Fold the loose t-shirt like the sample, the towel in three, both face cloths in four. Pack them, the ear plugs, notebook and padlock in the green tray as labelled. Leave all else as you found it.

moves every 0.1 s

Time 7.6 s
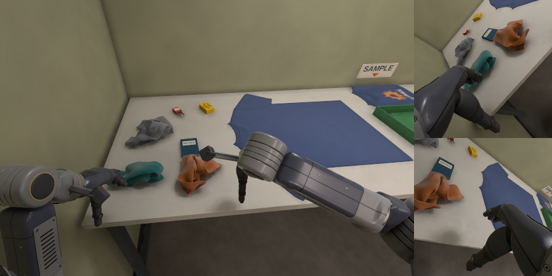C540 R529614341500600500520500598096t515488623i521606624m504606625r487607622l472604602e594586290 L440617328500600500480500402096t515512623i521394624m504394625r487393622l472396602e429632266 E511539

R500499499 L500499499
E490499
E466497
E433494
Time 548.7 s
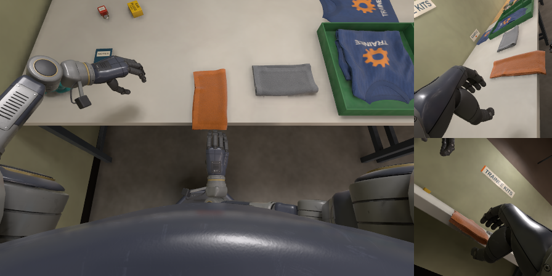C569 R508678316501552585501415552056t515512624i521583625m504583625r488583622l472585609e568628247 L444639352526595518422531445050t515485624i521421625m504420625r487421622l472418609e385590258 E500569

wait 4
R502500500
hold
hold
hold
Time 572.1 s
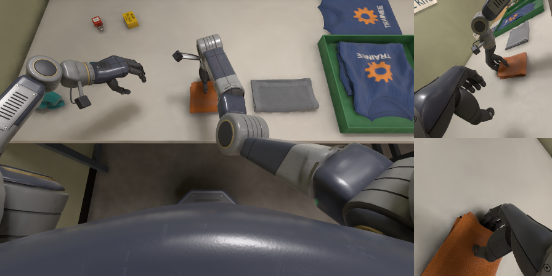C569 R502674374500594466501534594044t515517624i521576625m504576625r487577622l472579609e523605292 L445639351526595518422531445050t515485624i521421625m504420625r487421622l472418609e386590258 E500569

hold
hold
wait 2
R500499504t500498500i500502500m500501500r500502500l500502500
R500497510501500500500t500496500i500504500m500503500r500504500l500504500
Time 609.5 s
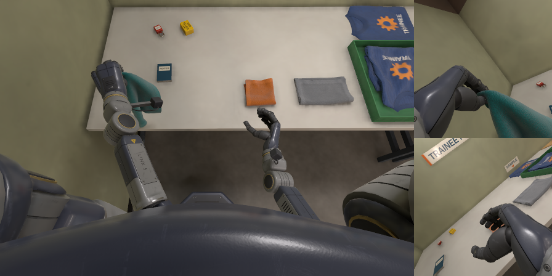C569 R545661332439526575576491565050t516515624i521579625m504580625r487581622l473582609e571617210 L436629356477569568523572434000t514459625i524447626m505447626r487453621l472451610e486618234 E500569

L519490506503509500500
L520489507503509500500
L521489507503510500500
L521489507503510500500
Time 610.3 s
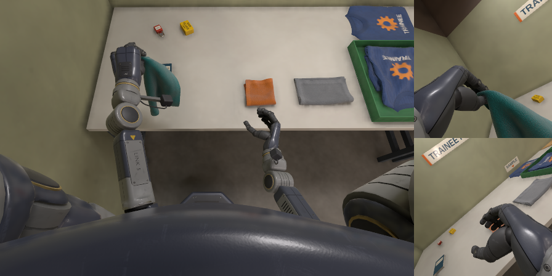C569 R545661332439526575576491565050t516515624i521579625m504580625r487581622l473582609e571617210 L456620363498563577504577437000t514459625i524447627m505447626r487453621l472451610e473624233 E500569

L521489507504510500500
L521489507504510500500
L520489507503509500500
L520489507503509500500
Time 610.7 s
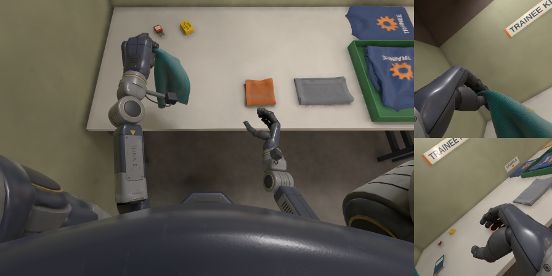C569 R545661332439526575576491565050t516515624i521579625m504580625r487581622l473582609e571617210 L465615367509559580495580441000t514459625i524447627m505447626r487453621l472451610e464626236 E500569

L521489507503510500500
L522488507503510500500
L521488508504510500500
L520489507504510500500
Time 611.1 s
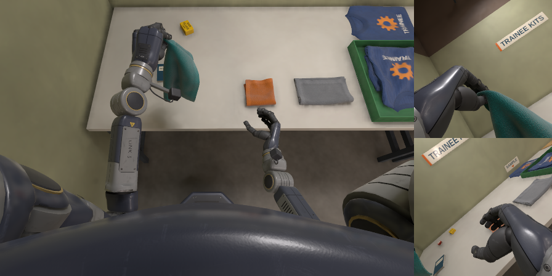C569 R545661332439526575576491565050t516515624i521579625m504580625r487581622l473582609e571617210 L475611370521556580486583446000t514459625i524447627m505447626r487453621l472451610e453629242 E500569

L520489507503509499500
L517490505502507500500
L513493503502505500500
L506496501
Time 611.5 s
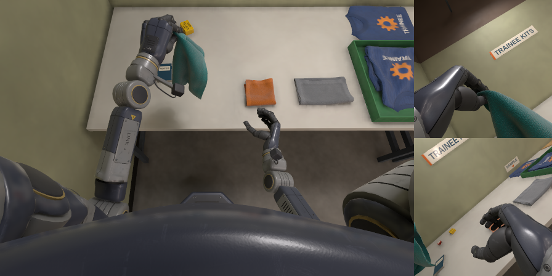C569 R545661331439526575576491565050t516515624i521579625m504580625r487581622l473582609e571617210 L482607373529553580482585450000t514459625i524447627m505447626r487453621l472451610e442629249 E500569

L502498500501501500500
hold
hold
hold
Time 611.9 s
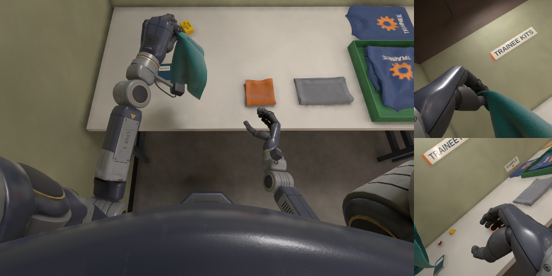C569 R545661331439526575576491565050t516515624i521579625m504580625r487581622l473582609e571617210 L482607373529553580482585450000t514459625i524447627m505447626r487453621l472451610e441628250 E500569

hold
hold
L500499498
hold
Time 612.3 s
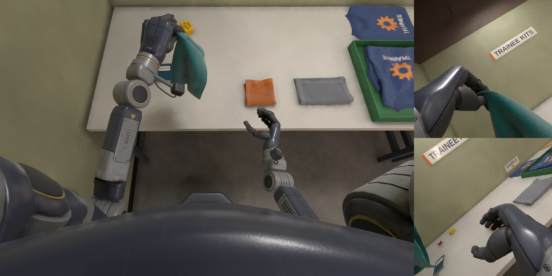C569 R545661331439526575576491565050t516515624i521579625m504580625r487581622l473582609e571617210 L482607373529553580482585451000t514459625i524447627m505447626r487453621l472451610e441628250 E500569

hold
hold
hold
hold
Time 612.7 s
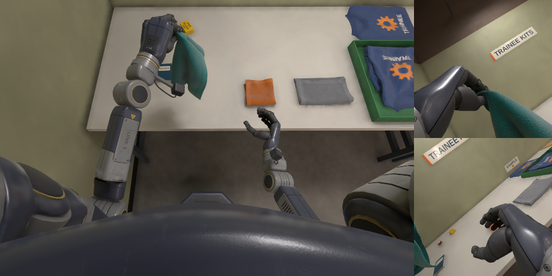C569 R545661331439526575576491565050t516515624i521579625m504580625r487581622l473582609e571617210 L482607373529553580482585450000t514459625i524447627m505447626r487453621l472451610e441628250 E500569

hold
hold
hold
hold
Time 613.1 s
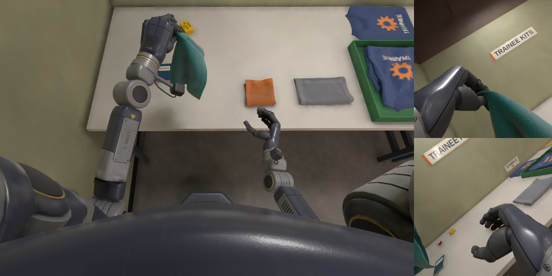C569 R545661331439526575576491565050t516515624i521579625m504580625r487581622l473582609e571617210 L482607373529553580482585450000t514459625i524447627m505447626r487453621l472451610e441628250 E500569

hold
hold
hold
hold
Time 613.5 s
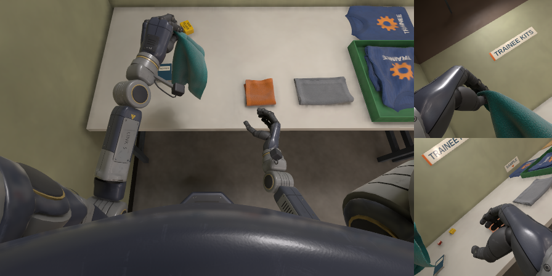C569 R545661331439526575576491565050t516515624i521579625m504580625r487581622l473582609e571617210 L482607373529553580482585450000t514459625i524447627m505447626r487453621l472451610e441628250 E500569

hold
hold
hold
hold
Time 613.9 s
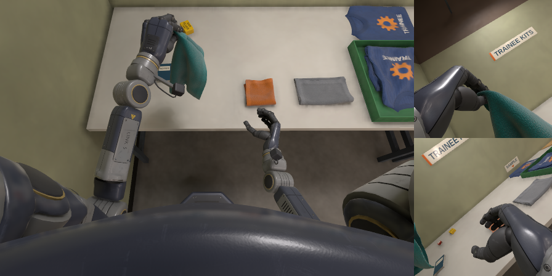C569 R545661331439526575576491565050t516515624i521579625m504580625r487581622l473582609e571617210 L482607373529553580482585450000t514459625i524447627m505447626r487453621l472451610e441628250 E500569

hold
hold
hold
hold
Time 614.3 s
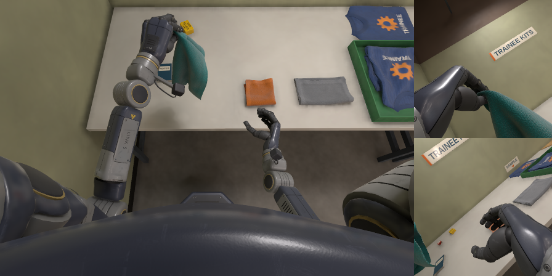C569 R545661331439526575576491565050t516515624i521579625m504580625r487581622l473582609e571617210 L482607373529553580482585450000t514459625i524447627m505447626r487453621l472451610e441628250 E500569

hold
hold
hold
hold
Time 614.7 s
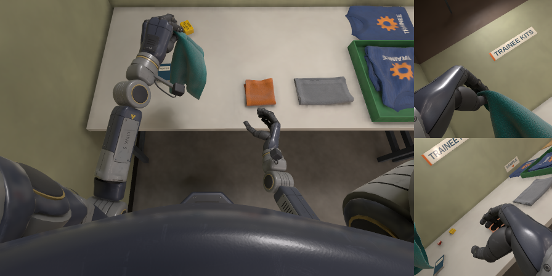C569 R545661331439526575576491565050t516515624i521579625m504580625r487581622l473582609e571617210 L482607373529553580482585450000t514459625i524447627m505447626r487453621l472451610e441628250 E500569

hold
hold
hold
hold
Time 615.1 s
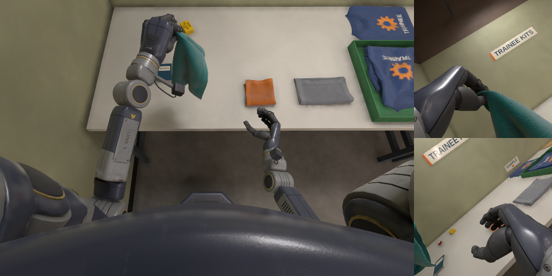C569 R545661331439526575576491565050t516515624i521579625m504580625r487581622l473582609e571617210 L482607373529553580482585450000t514459625i524447627m505447626r487453621l472451610e441628250 E500569

hold
hold
hold
hold
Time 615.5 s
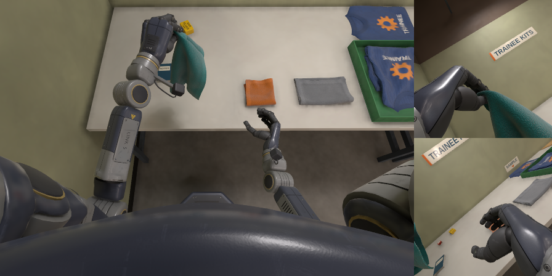C569 R545661331439526575576491565050t516515624i521579625m504580625r487581622l473582609e571617210 L482607373529553580482585450000t514459625i524447627m505447626r487453621l472451610e441628250 E500569

hold
hold
hold
hold
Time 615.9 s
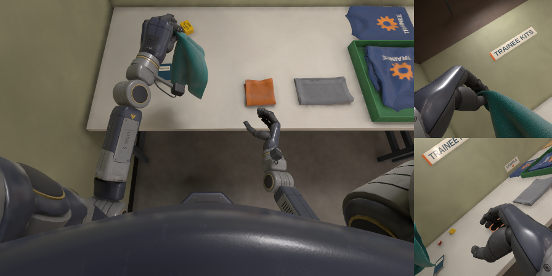C569 R545661331439526575576491565050t516515624i521579625m504580625r487581622l473582609e571617210 L482607373529553580482585450000t514459625i524447627m505447626r487453621l472451610e441628250 E500569

hold
hold
hold
hold
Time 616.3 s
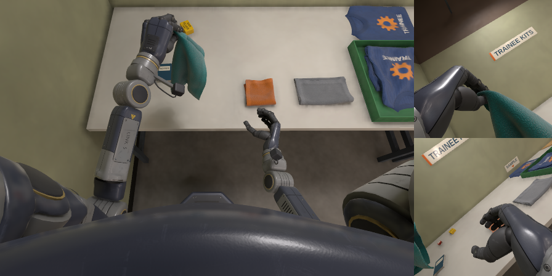C569 R545661331439526575576491565050t516515624i521579625m504580625r487581622l473582609e571617210 L482607373529553580482585450000t514459625i524447627m505447626r487453621l472451610e441628250 E500569

hold
hold
hold
hold
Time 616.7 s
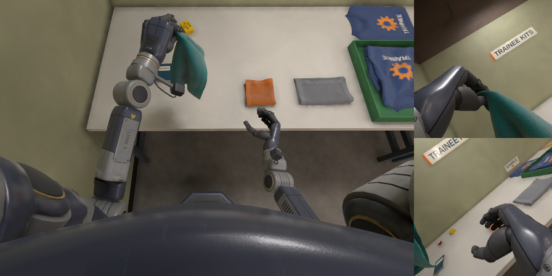C569 R545661331439526575576491565050t516515624i521579625m504580625r487581622l473582609e571617210 L482607373529553580482585450000t514459625i524447627m505447626r487453621l472451610e441628250 E500569

hold
hold
hold
hold
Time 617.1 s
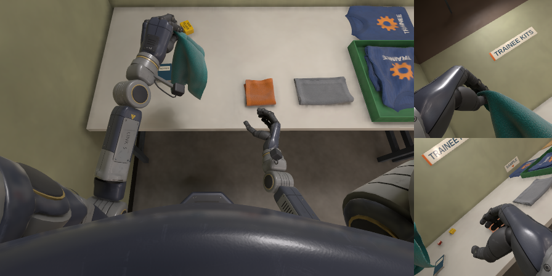C569 R545661331439526575576491565050t516515624i521579625m504580625r487581622l473582609e571617210 L482607373529553580482585450000t514459625i524447627m505447626r487453621l472451610e441628250 E500569

hold
hold
hold
hold
hold
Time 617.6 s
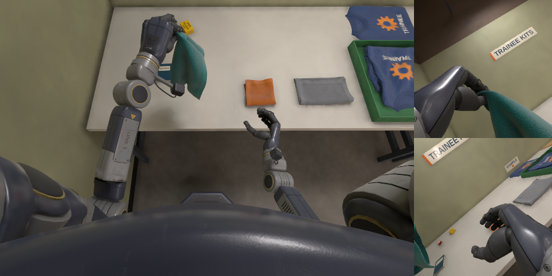C569 R545661331439526575576491565050t516515624i521579625m504580625r487581622l473582609e571617210 L482607373529553580482585450000t514459625i524447627m505447626r487453621l472451610e441628250 E500569

hold
hold
hold
hold
hold
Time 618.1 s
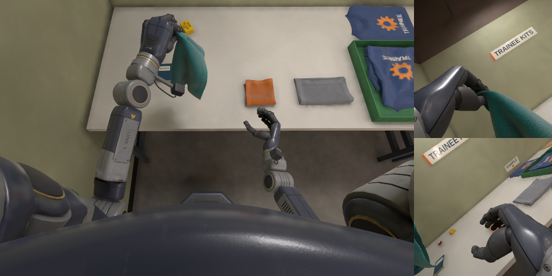C569 R545661331439526575576491565050t516515624i521579625m504580625r487581622l473582609e571617210 L482607373529553580482585450000t514459625i524447627m505447626r487453621l472451610e441628250 E500569

hold
hold
hold
hold
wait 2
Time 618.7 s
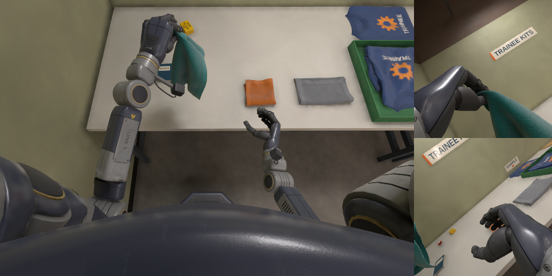C569 R545661331439526575576491565050t516515624i521579625m504580625r487581622l473582609e571617210 L482607373529553580482585450000t514459625i524447627m505447626r487453621l472451610e441628250 E500569

hold
hold
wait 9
R494500501500499501500
R487501504501497502500
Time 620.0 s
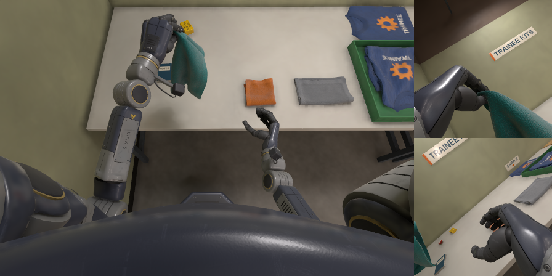C569 R543661332438525574575492566050t516515624i521579625m504580625r487581622l473582609e571617211 L482607373529553580482585451000t514459625i524447627m505447626r487453621l472451610e441628250 E500569

R479501508502496503500
R474501510503495503500
R472501511503495503500
R472501511503495503500
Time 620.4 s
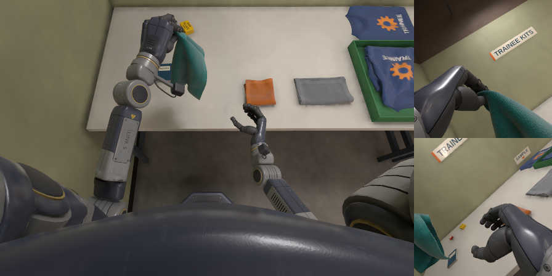C569 R532662337431519570570492571050t516515624i521579625m504580625r487581622l473582609e571621217 L482607373529553580482585450000t514459625i524447627m505447626r487453621l472451610e441628250 E500569

R472501510503494503500
R472501510502494504500
R473501511502495504500
R472501511503495504500
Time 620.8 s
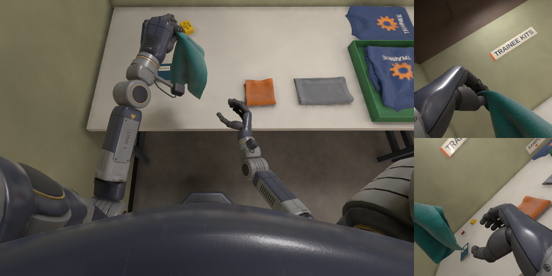C569 R519662342425512565564493576050t516515624i521579625m504580625r487581622l473582609e568624226 L482607373529553580482585450000t514459625i524447627m505447626r487453621l472451610e441628250 E500569

R472501511503495503500
R473501510503495503500
R479501508502496503500
R485500505501497502500
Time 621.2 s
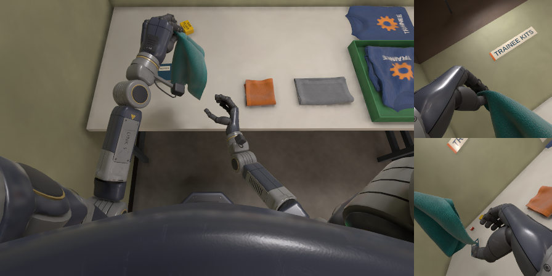C569 R508663346420506560560493580050t516515624i521579625m504580625r487581622l473582609e564627234 L482607373529553580482585450000t514459625i524447627m505447626r487453621l472451610e442628249 E500569

R492500502
R498500500500499500500
hold
hold
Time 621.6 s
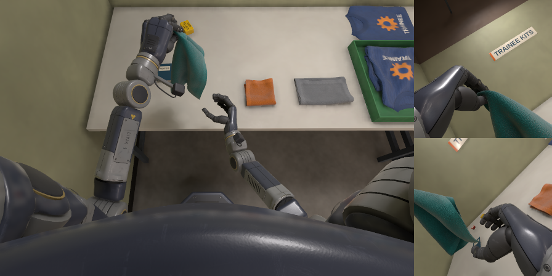C569 R507663347419505559559493581050t516515624i521579625m504580625r487581622l473582609e563628236 L482607373529553580482585451000t514459625i524447627m505447626r487453621l472451610e442628249 E500569

hold
hold
hold
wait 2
R497500500501500501500r500499500l500499500
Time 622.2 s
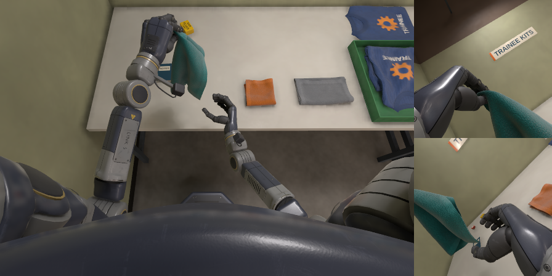C569 R507663347419505559559493581050t516515624i521579625m504580625r487581622l473582609e563628236 L482607373529553580482585450000t514459625i524447627m505447626r487453621l472451610e442628249 E500569

R495501503t500501500
R492501505502499502500t499500500i500499500m500499500
R490502507503499503500r500499500
R489503508502500503500
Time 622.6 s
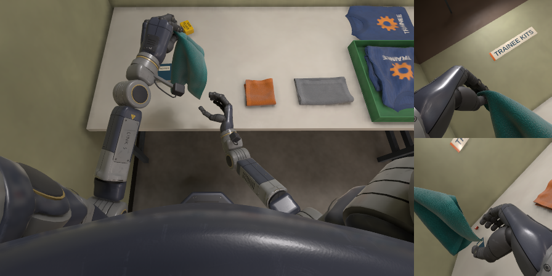C569 R503664350419501558558493581049t515515624i521579625m504579625r487579622l473582609e560628240 L482607373529553580482585450000t514459625i524447627m505447626r487453621l472451610e442628249 E500569

R488501508502500503500t500501500r500499500l500499500
R488500507502500502500t500505500i500497500m500498500r500499500
R489500507501500502500t500503500m500497500r500498500l500498500
R489500507t500507500i500496500r500498500l500498500
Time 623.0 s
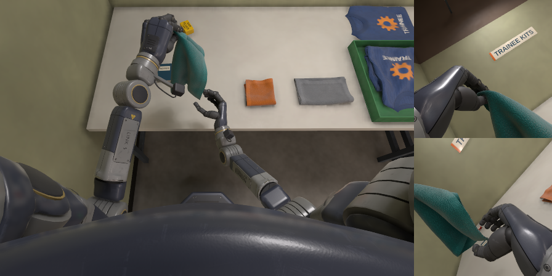C569 R498664354419496558558493581043t515518624i521576625m504577625r487578622l473580609e555629246 L482607373529553580482585450000t514459625i524447627m505447626r487453621l472451610e442628249 E500569

R489500507t500499500i499500500m500499500r500498500l500498500
R491499505t500504500i500498500m500499500l500498500
R494498503t500498500i500501500r500499500
R497499501i501500500
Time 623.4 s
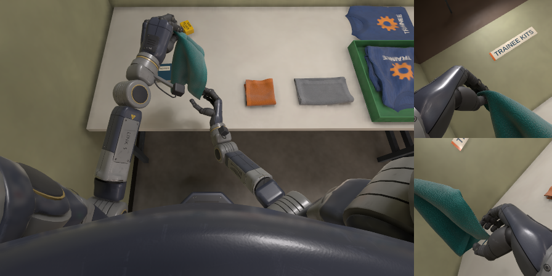C569 R495664356419497558558493581041t515520624i521575625m504575625r487576622l473578609e553629250 L483607373529553580482585450000t514459625i524447627m505447626r487453621l472451610e442628249 E500569

hold
hold
Ri499500500
hold
hold
R501500499
hold
R501499499
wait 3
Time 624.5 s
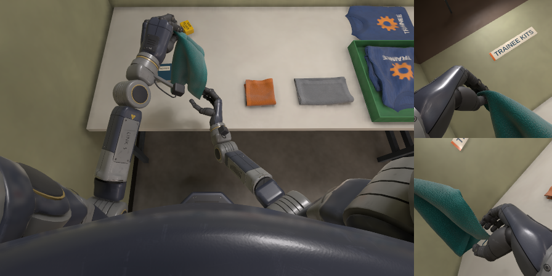C569 R495664356419497558558493581042t515518624i521575625m504575625r487576622l473578609e553629250 L482607373529553580482585450000t514459625i524447627m505447626r487453621l472451610e442628249 E500569

Rt500502500i500499500m500499500r500497500l500498500
Rt501511498i500495499m500497499
Rt500504500i500498500m500499500l500498500
Rt501511498i500494499m500496499
Rt500498501i500501501m500500501r500497500l500497500
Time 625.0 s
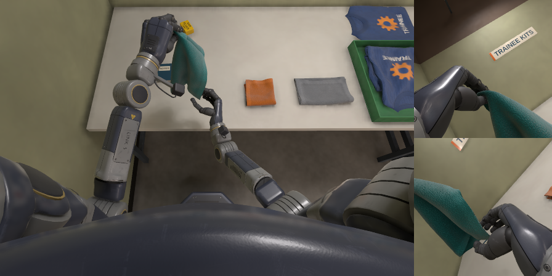C569 R495664356419497558558493581032t515526623i521572625m504573625r487573622l473576609e553629250 L482607373529553580482585450000t514459625i524447627m505447626r487453621l472451610e442628249 E500569

Rt500507499i500496500m500498500
R501500499501499500500t499496501i500500501m500498500
Rt500504499i500497499
R500499499500500500500t500495501i500501500
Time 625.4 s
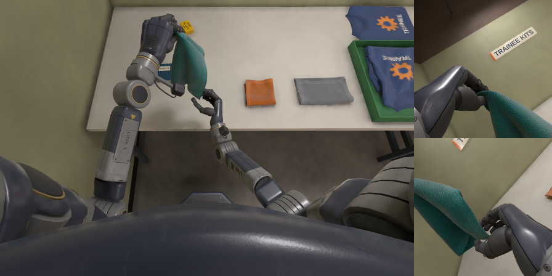C569 R495664356418496557558493581028t515527624i521569625m504570625r488571622l473573609e552629250 L482607373529553580482585450000t514459625i524447627m505447626r487453621l472451610e442628249 E500569

Rt500496501
Rt500499500i501500500r500497500l500497500
Rt501509498i500495499m500498499
Rt500503500i500499500m499500500r500498500
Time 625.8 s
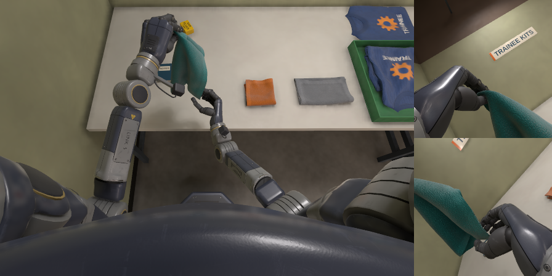C569 R495664356418496558558493581023t516530623i521567625m504569624r488568622l473570609e553629250 L482607373529553580482585450000t514459625i524447627m505447626r487453621l472451610e442628249 E500569

Rt500510498i500495499m500498500
Rt499496501i500500501m500498501
Rt500502500i500498500m500499500
Rt500496502i500500501m500498501r500498500l500497500
Rt500503500i500498500m500499500
Rt501511497i500494499m500496499r500498500
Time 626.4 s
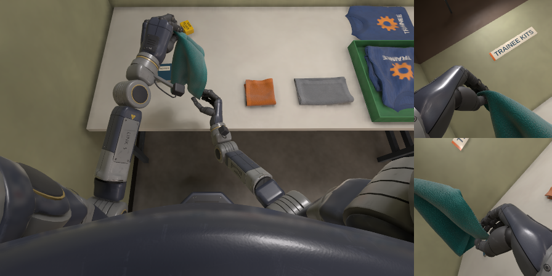C569 R495664356418496558558493581021t515531624i521565625m504567626r488566622l472568609e553629250 L482607373529553580482585450000t514459625i524447627m505447626r487453621l472451610e442628249 E500569

Rt500498500i500499500m500498500
Rt500498501m500499500r500497500l500497500
Rt500503500i500498500m500499500r500494500l500495500
Rt499500500i500499500l500495500
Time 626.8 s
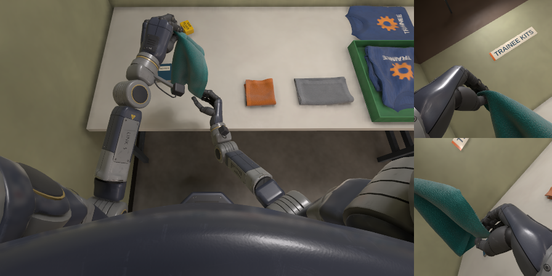C569 R495664356418496558558493581016t515533624i521563625m504565625r488563622l472565609e553629250 L482607373529553580482585450000t514459625i524447627m505447626r487453621l472451610e442628249 E500569

Rt501508497i500494498m500496499r500495500l500496500
Rt500498501i500498500m500496500r500499500l500499500
Rt500499500i500500501m500501500r500499500l500499500
R501500499t501508497i500496499m500499499r500499500l500499500
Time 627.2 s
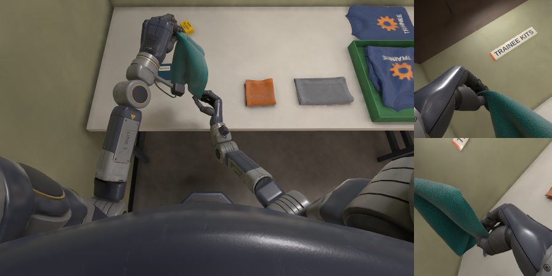C569 R495664356418496558558493581010t515536623i521560625m504561625r488559622l472561609e553629250 L482607373529553580482585450000t514459625i524447627m505447626r487453621l472451610e442628249 E500569

Rt502521492i499489496m500495498r500498500l500498500
Rt502523491i499488495m500493498
Rt502518492
Rt502518492i500489496r500499500l500498500
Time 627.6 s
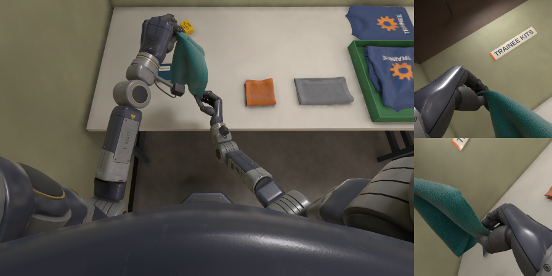C569 R495664356418496558558493581000t516544621i521558624m504559624r488557622l472559609e553629250 L482607373529553580482585450000t514459625i524447627m505447626r487453621l472451610e442628249 E500569

Ri500488496m500496499r500498500
Rt502518492i500487496
Rt502518491m500495498l500499500
Rt502519491i499486495m501495498r500498500l500498500
Rm501494498
hold
Rt502520491i500485495
hold
Rr500499500l500499500
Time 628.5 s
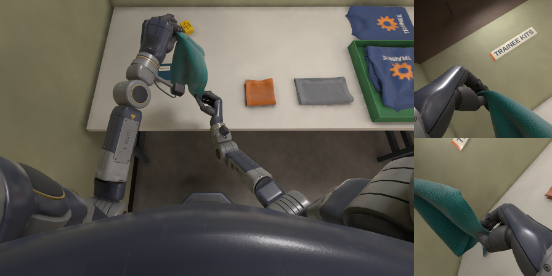C569 R495664356418496558558493581000t517543622i522557626m504557624r488554622l472556609e553629250 L482607373529553580482585450000t514459625i524447627m505447626r487453621l472451610e442628249 E500569

Rt502521490i498485494m500494498
Rr500499500l500499500
Ri499484494
Rr500499500
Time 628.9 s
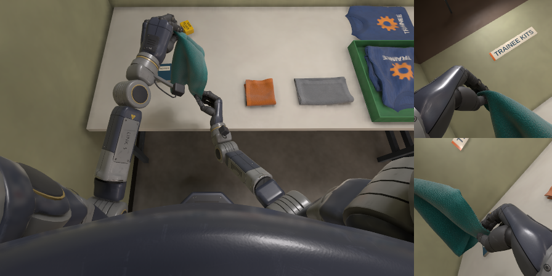C569 R495664356418496558558493581000t517543622i521557626m504557625r488553622l472555609e553629250 L482607373529553580482585450000t514459625i524447627m505447626r487453621l472451610e442628249 E500569

Rt502522490l501499500
Rm500493497
hold
Ri497483493r500499500l500499500
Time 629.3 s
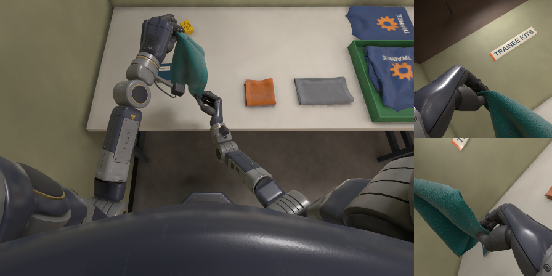C569 R495664356418496558558493581000t517544623i522558626m504557625r488552622l473554609e553629250 L482607373529553580482585450000t514459625i524447627m505447626r487453621l472451610e442628249 E500569

Rt501523489
hold
hold
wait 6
Re495500499
